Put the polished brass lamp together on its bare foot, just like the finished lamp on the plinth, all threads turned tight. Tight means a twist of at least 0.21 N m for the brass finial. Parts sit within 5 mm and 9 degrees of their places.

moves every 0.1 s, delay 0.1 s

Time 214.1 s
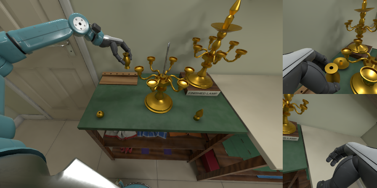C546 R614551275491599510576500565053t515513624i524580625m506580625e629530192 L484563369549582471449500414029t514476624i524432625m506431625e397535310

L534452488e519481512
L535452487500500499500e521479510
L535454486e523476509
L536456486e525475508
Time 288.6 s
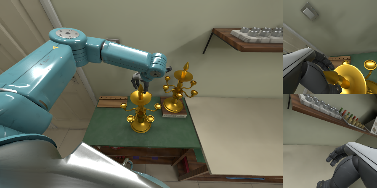C546 R623550293492599510576500565053t515513624i524580625m506580625e632541214 L500601354501600500575499434041t515481624i524426625m506425625e449535332

L500499500500478501500t500495500i500505500m500504500e518487496
L500499500500491500500t500496500i500505500m500504500
Lt500496500i500505500m500504500e502496499
L500500500500501500500t500501500i500502500m500504500
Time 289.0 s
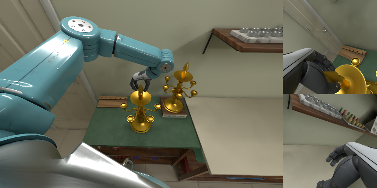C546 R623551293492599510576500565053t515513624i524580625m506580625e632542214 L500601354500600500594500466030t515476624i524432625m506430625e458530331

Li499499500m500504500
L500501500500502500500t500496499i499502499m501500500
L500500500500509500500t501482496i499509498m500506498
L500500500500520500500t502473491i498514496m500511495
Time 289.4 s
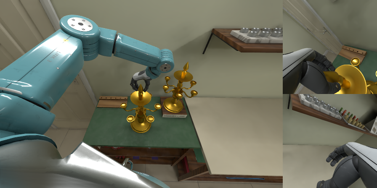C546 R623551293492599510576500565053t515513624i524580625m506580625e632542214 L500601354500600500593500464029t515476624i524432625m506432625e458529330

L500500500500534500500t502475492e481489500
L499500500500547500500i498514496m499512496
L499500500500554500500t502473491i498515495m499513495
L499500501500556500500t502470489i498517495m499514495
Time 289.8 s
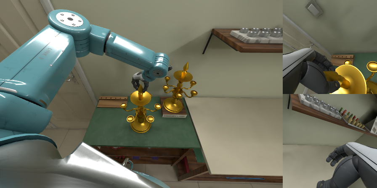C546 R623551293491599510576500565053t515513624i524580625m506580625e632542214 L500601354500600500568500427024t516473624i524434625m506433625e450526331

L500500501499556500500t503467487i498518494m500515494
L499500500500556500500t503466486m500514494
L499501500500555500500e449501488
L500501500500554500500i497516494e453509487
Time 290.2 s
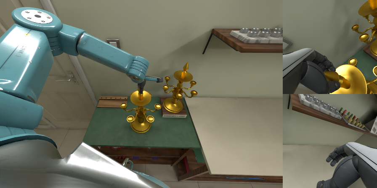C546 R623551293491599510576500565053t515513624i524580625m506580625e632542214 L500601354500600500495500400023t516473624i525435625m506434625e431525329

L500501501499550500500
L499501501499545500500
L499501501500540500500
L499501501500537500500
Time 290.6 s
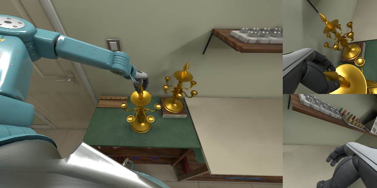C546 R623551293492599510576500565053t515513624i524580625m506580625e632542214 L500601354499600500430499429023t516473624i525435625m506434625e416527324

L500500502500534500500
L500500502500532500500e498517502
L500501502500533500500e498532504
Re500500499 L500501502499538500500e504537506
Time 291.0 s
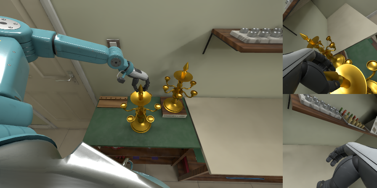C546 R623551293492599510576500565053t515513624i524580625m506580625e632542214 L500601354499600501404499471023t516473624i525435625m506434625e414529323

L500500502499543500500e515535509
L500500501500548500500t501467487
L501501501500553500500
L501500501500556500500
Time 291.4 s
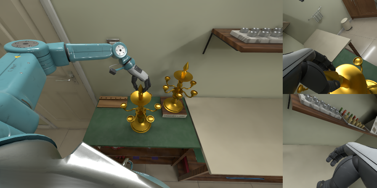C546 R623551293492599510576500565053t515513624i524580625m506580625e632542214 L500601354500600500404499529023t517472624i525435625m506434625e419542326

L501500501500557500500e556505513
L501500501500549501500
L501500500500538501500e543496506
L501500500500523501500
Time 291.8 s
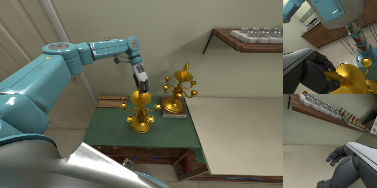C546 R623551293492599510576500565053t515513624i524580625m506580625e632542214 L500601354501600500451500587023t517472624i525435625m506434625e439545332

hold
L501500500500502501500
hold
hold
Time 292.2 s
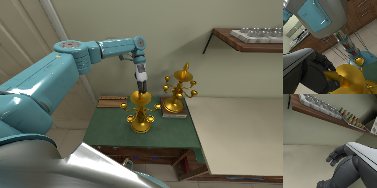C546 R623551293492599510576500565053t515513624i524580625m506580625e632542214 L500601354501600500470500595023t517472624i525435625m506434625e445544332

Lt499478493i498512497m500510496
L501501500500499501500t500495499i499503499m500502499
L501501500500498501500t500501500i500499500m500499500
L501501500500495500500t500501500i500499500m500499500
L501501500500487500500t500501500i500498500m500498500
L500501500500476500500t500501500i500498500m500498500
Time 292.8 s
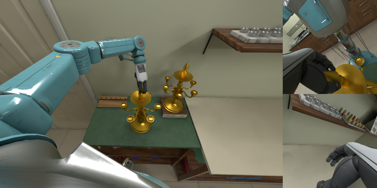C546 R623551293492599510576500565053t515513624i524580625m506580625e632542214 L500601354500600500467500594027t517475624i525433625m506432625e444544332

L499501500500462500500t499507500i499493500m500493500e462496496
L499500500500450500500t499508499i499493500
L499499500500445500500t499506500i499495500
L500499500500445499500t499501500e453491485
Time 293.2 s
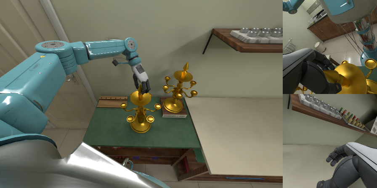C546 R623551293491599510576500565053t515513624i524580625m506580625e632542214 L500602354499600501426499567039t516480624i524427625m506426625e430544330

L500499500500449499500
L500499500500454499500m501500500e473482489
L500499500500459499500
L500500499500462499500
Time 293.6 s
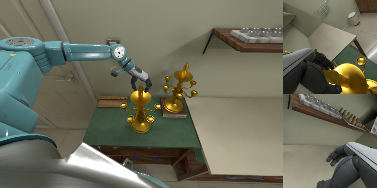C546 R623551293492599510576500565053t515513624i524580625m506580625e632542214 L500601354499600500400499500042t515482624i524425625m506425625e415538324

L500500498500463499500
L501500499500463500500e497500499
L501500500500460500500
L500500501500457500500
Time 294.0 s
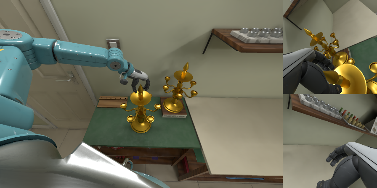C546 R623551293492599510576500565053t515513624i524580625m506580625e632542214 L500601354499600500414499449042t515482624i524425625m507425625e412535323

L501499502501453499500
L501499501501448499500e532500514
L501499501500445500500
L500500501500444500500
